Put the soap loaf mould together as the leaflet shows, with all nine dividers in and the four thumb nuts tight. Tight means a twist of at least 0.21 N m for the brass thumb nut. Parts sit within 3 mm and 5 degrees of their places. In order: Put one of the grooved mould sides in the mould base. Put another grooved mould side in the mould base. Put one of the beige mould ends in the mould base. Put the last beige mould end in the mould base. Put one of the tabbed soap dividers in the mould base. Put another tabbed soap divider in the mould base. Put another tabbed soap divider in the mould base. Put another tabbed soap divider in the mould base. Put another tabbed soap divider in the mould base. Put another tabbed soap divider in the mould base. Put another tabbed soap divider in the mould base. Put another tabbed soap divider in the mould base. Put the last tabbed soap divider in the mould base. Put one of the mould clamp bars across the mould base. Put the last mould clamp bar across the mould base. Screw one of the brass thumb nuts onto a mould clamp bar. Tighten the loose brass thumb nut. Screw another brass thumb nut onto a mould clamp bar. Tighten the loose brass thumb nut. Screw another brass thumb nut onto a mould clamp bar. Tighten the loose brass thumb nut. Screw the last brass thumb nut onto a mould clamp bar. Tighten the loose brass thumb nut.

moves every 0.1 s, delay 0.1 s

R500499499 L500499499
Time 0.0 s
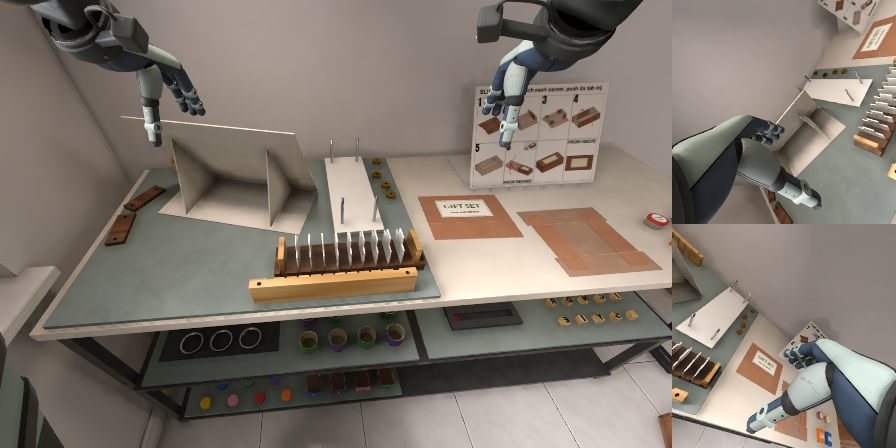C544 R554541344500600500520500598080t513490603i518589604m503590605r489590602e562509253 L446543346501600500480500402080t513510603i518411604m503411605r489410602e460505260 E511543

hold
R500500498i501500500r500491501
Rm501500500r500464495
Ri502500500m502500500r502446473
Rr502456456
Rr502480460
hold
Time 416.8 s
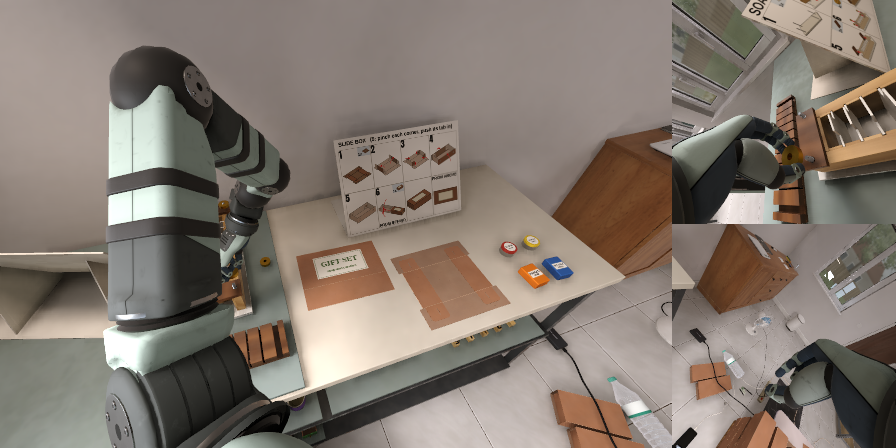C545 R684616276510599503593489536006t513526605i513552606m505537562r492534555e602544226 L440632343500600500566500575022t513479604i520444605m505444605r492464547e453529324 E542545

L497507496500499500500
hold
hold
hold
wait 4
L500503499
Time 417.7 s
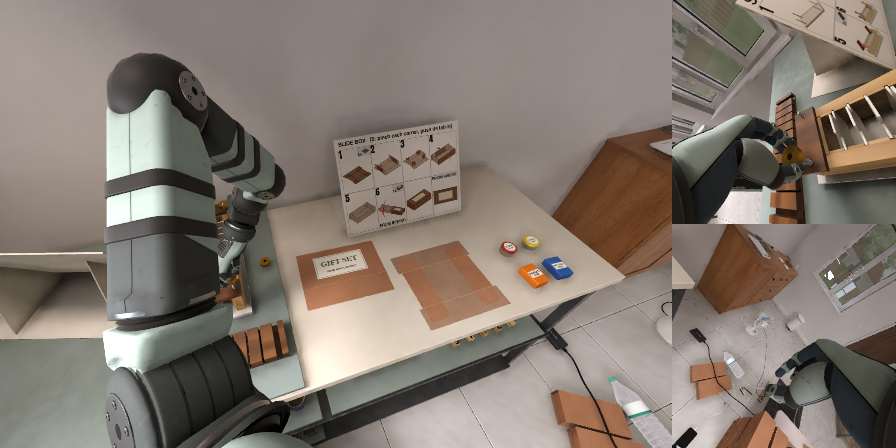C545 R684616276510599503593489536006t513526605i513552606m505537562r492534555e602544226 L440634342500600500566500575022t513479604i520444605m505444605r492464547e452531325 E542545

L501507499501500501500
L500507499
L500505499
hold
hold
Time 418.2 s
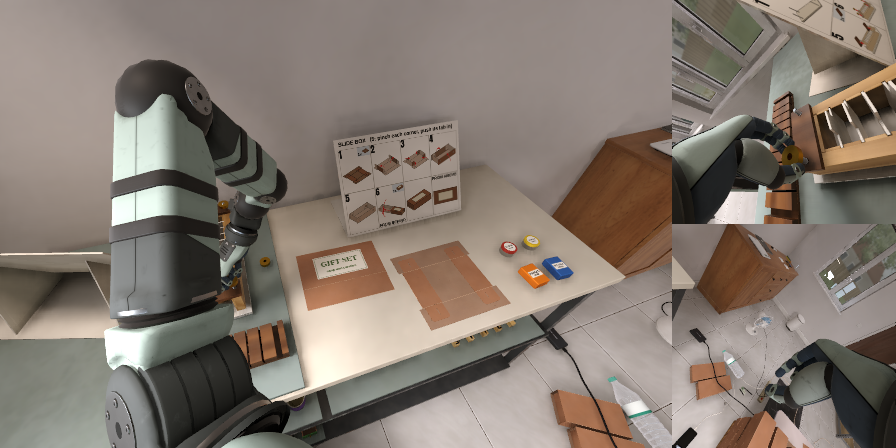C545 R684616276510599503593489536006t513526605i513552606m505537562r492534555e602544226 L440637343499600501566500575022t513479604i520444605m505444605r492464547e452533327 E542545

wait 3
L499500499
hold
L499501499
L500502499
L500503499
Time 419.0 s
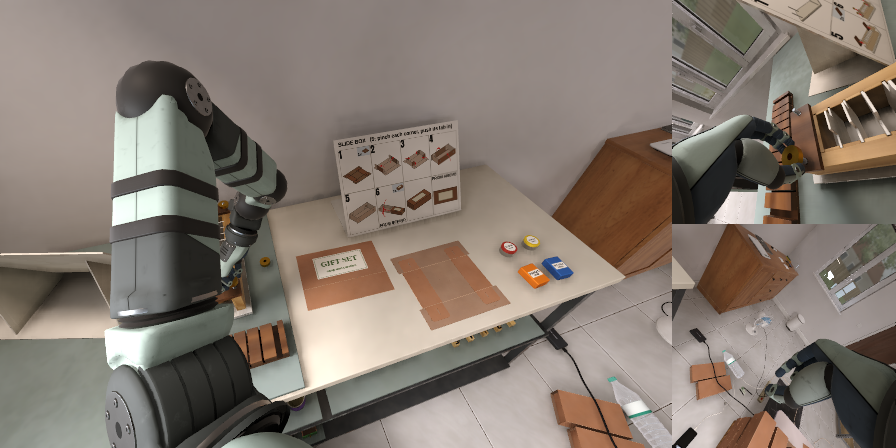C545 R684616276510599503593489536006t513526605i513552606m505537562r492534555e602544226 L440638343499600501566500575022t513479604i520444605m505444605r492464547e452533327 E542545

L500503499
L499503499
L499504499
L500504499501500500500
L500504499
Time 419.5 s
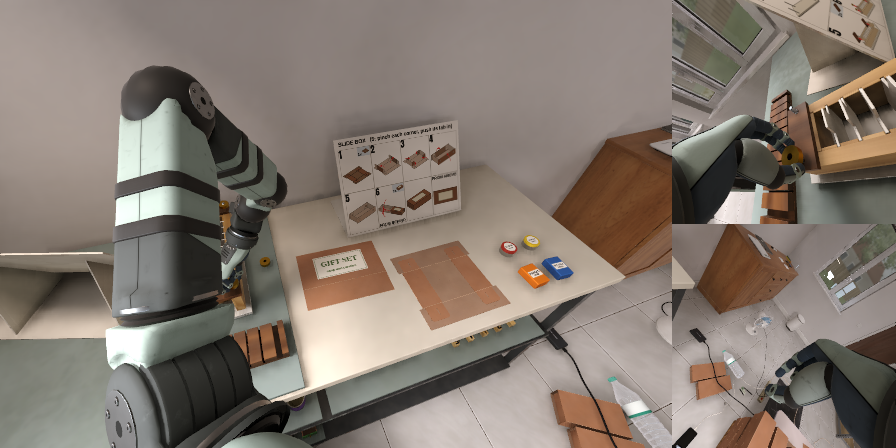C545 R684616276510599503593489536006t513526605i513552606m505537562r492534555e602544226 L440640343499600501566500575022t513479604i520445605m505444605r492464547e452535328 E542545

L500503498
L499502498
hold
L499499499
hold
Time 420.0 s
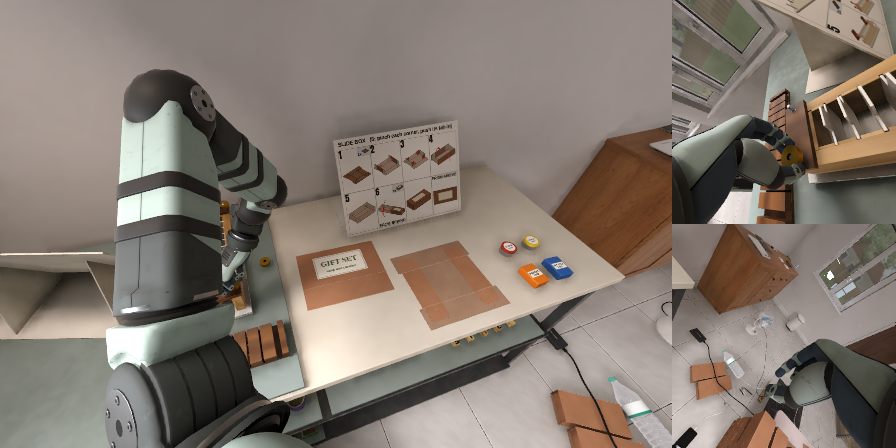C545 R684616276510599503593489536006t513526605i513552606m505537562r492534555e601544226 L440641343499600502566499575022t513479604i520445605m505445605r492464547e452535329 E542545

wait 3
Lm500506499
L500500499t500489498m500505499
Lt500495499i500502499m500502499
Lt500501500i500499500m500500499
hold
Lt500501500i500499500m500499500
Lt500501500i500499500m500499500
Lt500502500i500498500m500498500
Lt500504500i500496500m500495500
Lm500496500
Lt500502500i500496500m500496500r500501504
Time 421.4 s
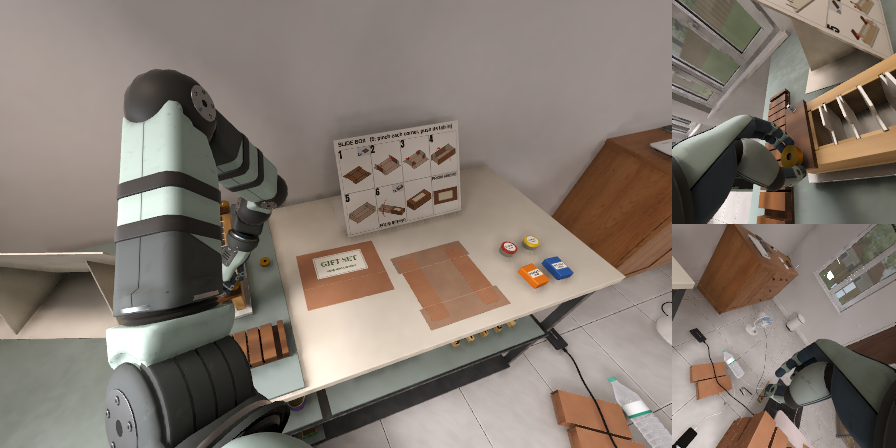C545 R684616276510599503593489536006t513526605i513552606m505537562r492534555e602544226 L440641343499600501566499575030t513483604i520441605m505440605r492464547e452535329 E542545

Lr500502505
Lr500502506
Li500499500r500501505
hold
Lr500500502
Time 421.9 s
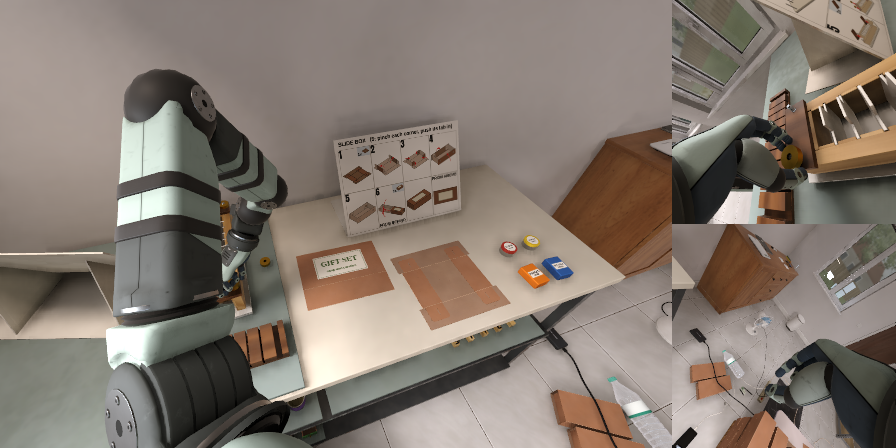C545 R684616276510599503593489536006t513526605i513552606m505537562r492534555e602544226 L440641343499600501566499575035t513485604i520438605m505437605r492466554e452535329 E542545

L510498498
L524498497499500499500r500500501
L518499500
L500500505
L488500509i499506500
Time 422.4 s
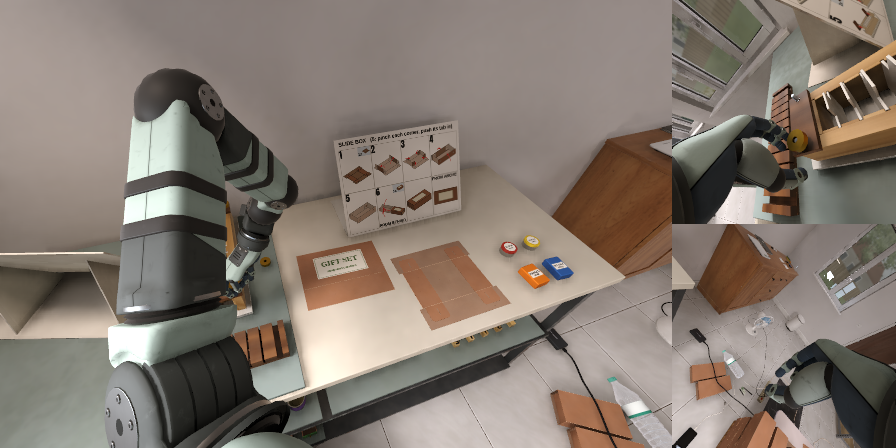C545 R684616276510599504593489535006t513526605i513552606m505537562r492534555e602544227 L446641343500600500566500576038t513485604i521431605m505437605r492466555e455536330 E542545

L484500513i499508500
L485500516i500509500
L487500517i500509499
L485500503m501507499
L481500482i500499500m501509499
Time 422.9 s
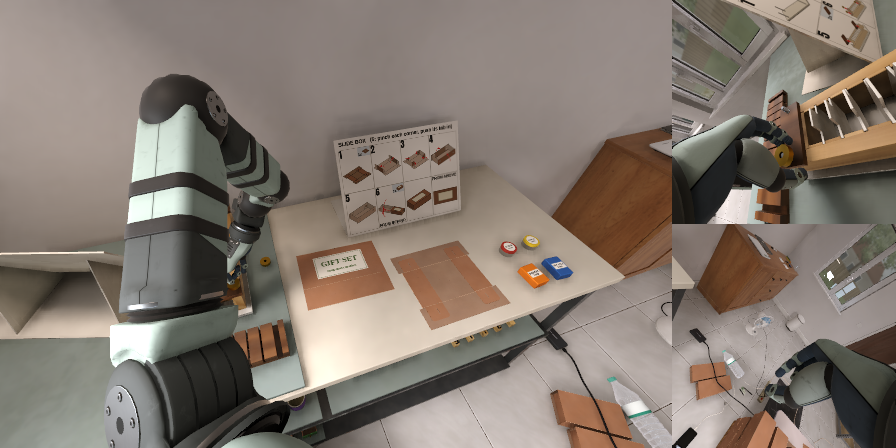C545 R684616276510599503593489535006t513526605i513552606m505537562r492534555e602544227 L439641349500600500566500576036t513485604i520440605m505432606r492466555e454537330 E542545

L487499474i500496500
L501499481500500500500m500501500
L510499489i500498500m500498500
L512499490t496498500
L512499487t493496500
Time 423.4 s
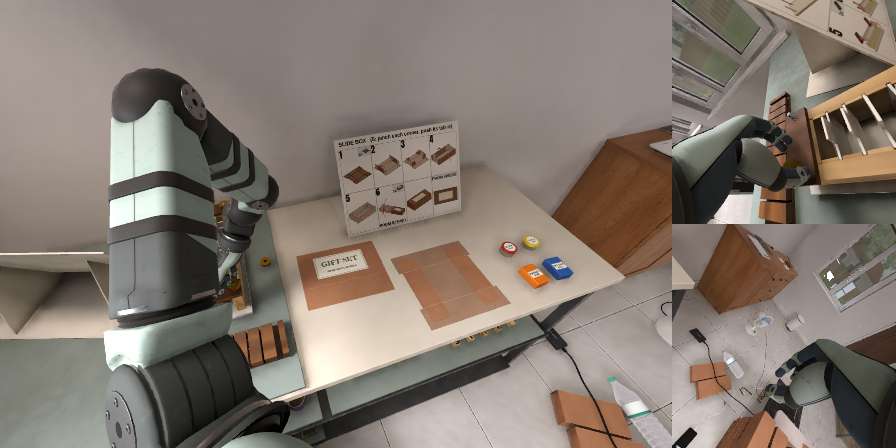C545 R684615276511599503593489535006t513526605i513552606m505537562r492534555e602544226 L438641340500600501566499576039t519489605i520437605m505437605r492466555e450534327 E542545

L510499484t491493499
L515499494t491491499
L523500511t495490499
L517500519t500497500
L499500515t503501500
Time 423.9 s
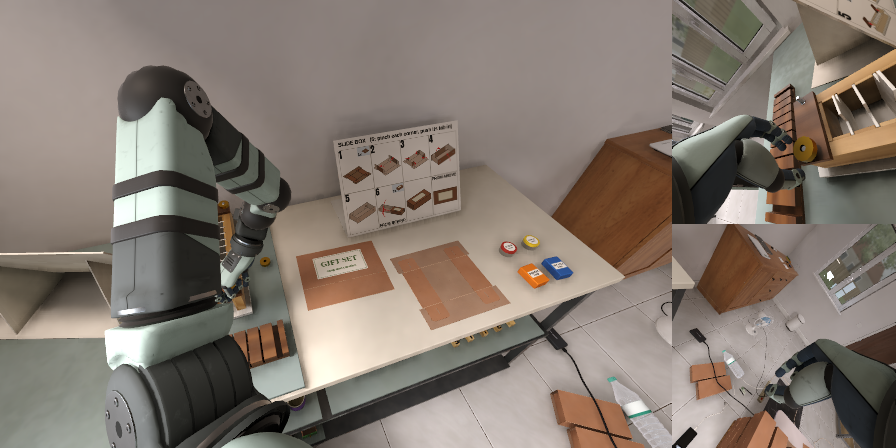C545 R684615276511599504593489535006t513526605i513552606m505537562r492534555e602544227 L446641341500600500566500575032t509482604i520437605m506437605r492466555e455535330 E542545

L487500512
L483500513t502502500i501505500
L484500515i501508500
L486500517i501508500
L485500503i500503500m500506500
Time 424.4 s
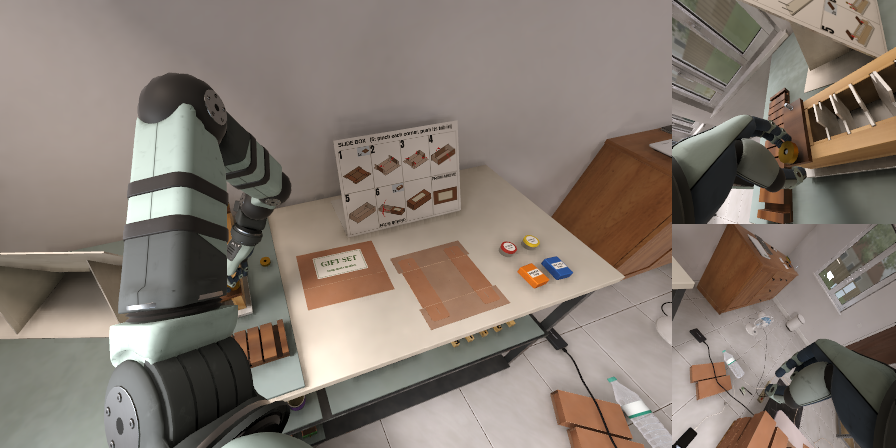C545 R684615276511599504593489535006t513526605i513552606m505537562r492534555e602544227 L440641348500600500565500576037t512484604i520437605m505431606r492466555e455538331 E542545

L481500482i500499500m500508499
L488500474m500504500
L501499481m500501500
L510499489m500499500
L513499489
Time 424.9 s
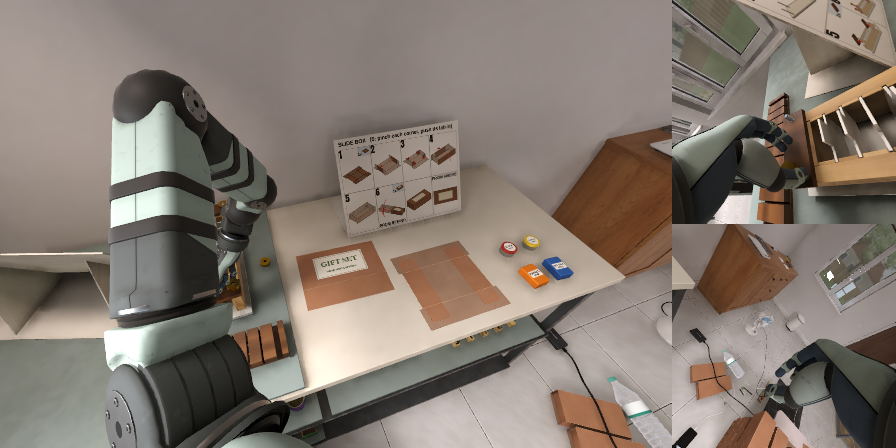C545 R684615276511599503593489535006t513526605i513552606m505537562r492534555e602544226 L436641342500600501566499576036t517486605i520437605m505438605r492466555e451535328 E542545

L512499486t493497500m500499500
L510499484t492494500
L515499494t492491499
L523499511t495491499
L516500519t500497500
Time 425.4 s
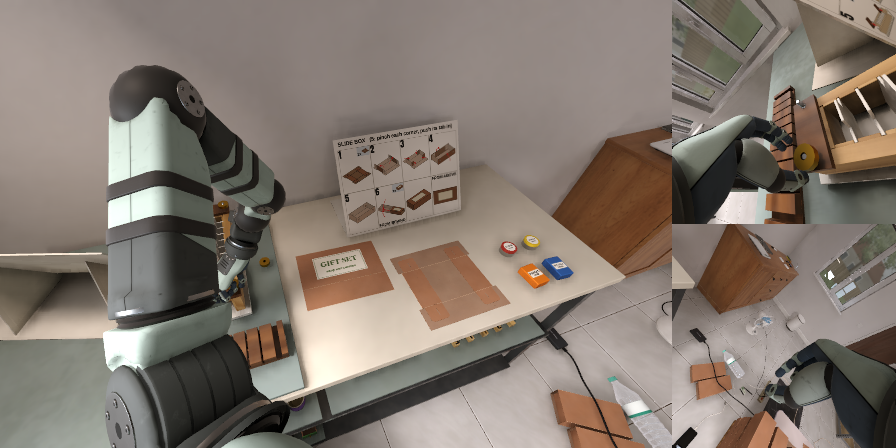C545 R684615276510599504593489536006t513526605i513552606m505537562r492534555e602544227 L443641339500600500566500575034t510484604i520437605m505437605r492466555e453535329 E542545

L499500515t502501500
L487500512t503502501
L483500513t502502500
L484500515i501508499
L486500517i500507499
